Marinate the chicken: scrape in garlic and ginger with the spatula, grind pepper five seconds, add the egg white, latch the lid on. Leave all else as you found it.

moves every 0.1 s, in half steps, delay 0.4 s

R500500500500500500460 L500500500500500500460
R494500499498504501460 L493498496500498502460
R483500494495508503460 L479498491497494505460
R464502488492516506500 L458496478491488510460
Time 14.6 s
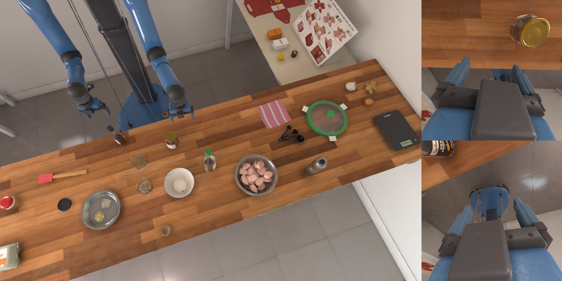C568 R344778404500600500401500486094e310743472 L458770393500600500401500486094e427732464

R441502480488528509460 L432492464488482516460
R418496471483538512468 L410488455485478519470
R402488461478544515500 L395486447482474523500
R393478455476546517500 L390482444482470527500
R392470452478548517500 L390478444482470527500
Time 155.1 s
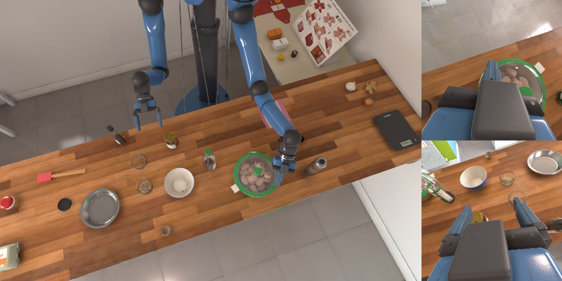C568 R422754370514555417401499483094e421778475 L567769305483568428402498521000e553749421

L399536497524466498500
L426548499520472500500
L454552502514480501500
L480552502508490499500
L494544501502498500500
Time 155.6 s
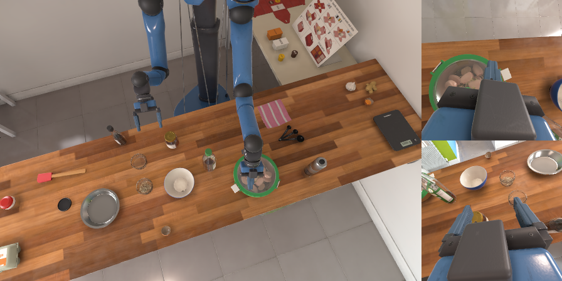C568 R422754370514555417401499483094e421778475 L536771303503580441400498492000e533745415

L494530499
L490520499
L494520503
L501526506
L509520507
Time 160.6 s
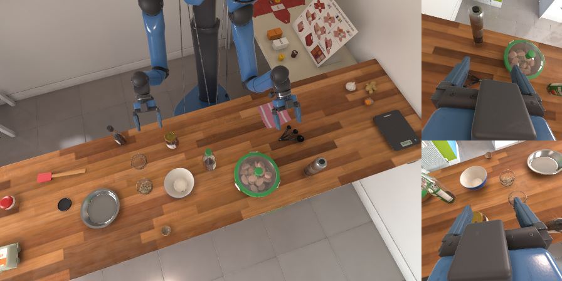C568 R422754370514555417401499483094e421778475 L585744369526564428406500466094e551773450

hold
hold
hold
hold
hold
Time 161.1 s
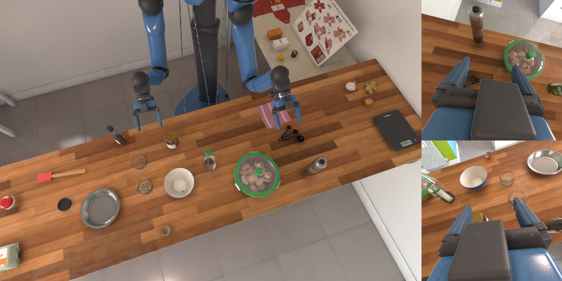C568 R422754370514555417401499483094e421778475 L585744369526564428406500466094e551773450

hold
hold
hold
hold
hold
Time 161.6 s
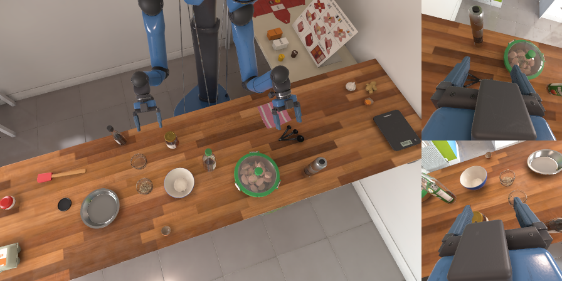C568 R422754370514555417401499483094e421778475 L585744369526564428406500466094e551773450

hold
hold
hold
hold
hold
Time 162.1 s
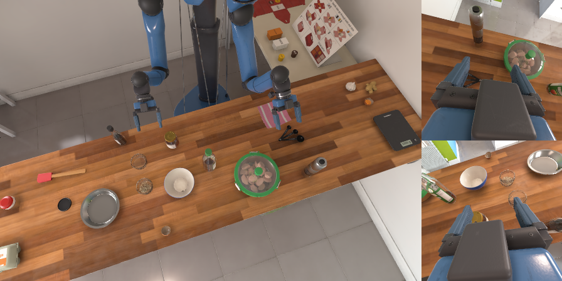C568 R422754370514555417401499483094e421778475 L585744369526564428406500466094e551773450

hold
hold
hold
hold
hold
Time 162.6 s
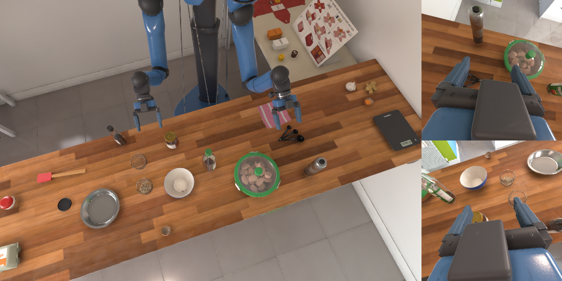C568 R422754370514555417401499483094e421778475 L585744369526564428406500466094e551773450

hold
hold
hold
hold
hold
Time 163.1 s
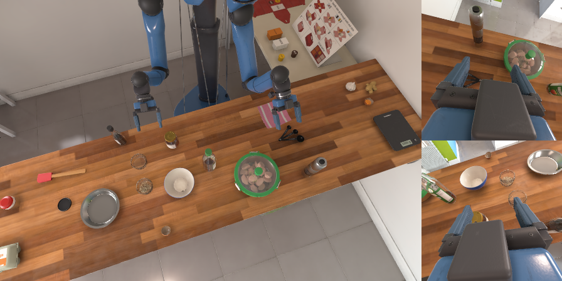C568 R422754370514555417401499483094e421778475 L585744369526564428406500466094e551773450

hold
hold
hold
hold
hold
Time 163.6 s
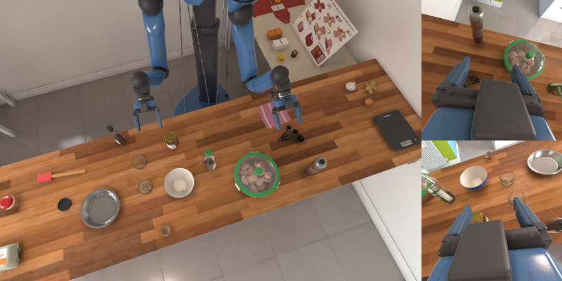C568 R422754370514555417401499483094e421778475 L585744369526564428406500466094e551773450

hold
hold
hold
hold
hold
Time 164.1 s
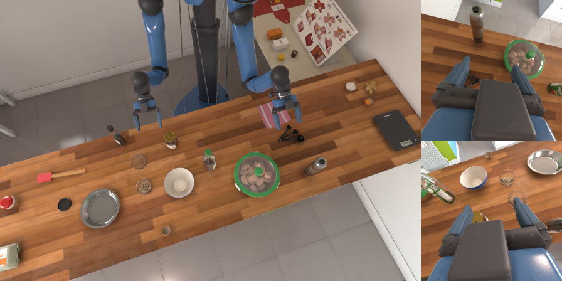C568 R422754370514555417401499483094e421778475 L585744369526564428406500466094e551773450

hold
hold
hold
hold
hold
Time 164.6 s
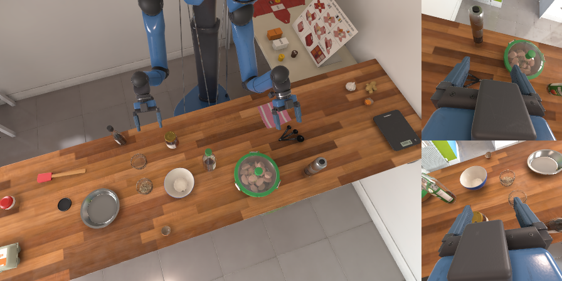C568 R422754370514555417401499483094e421778475 L585744369526564428406500466094e551773450

hold
hold
hold
hold
hold
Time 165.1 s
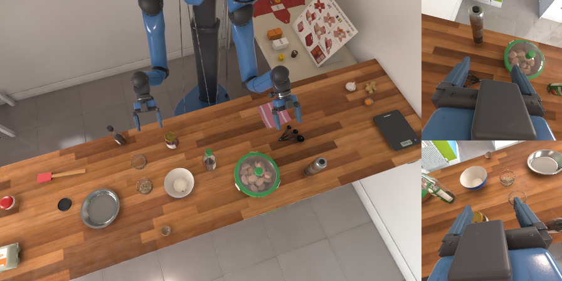C568 R422754370514555417401499483094e421778475 L585744369526564428406500466094e551773450

hold
hold
hold
hold
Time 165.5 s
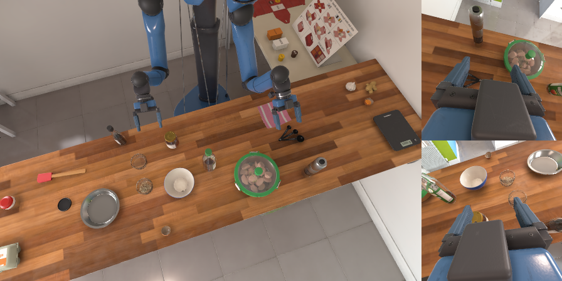C568 R422754370514555417401499483094e421778475 L585744369526564428406500466094e551773450

hold
hold
hold
hold
hold
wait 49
done
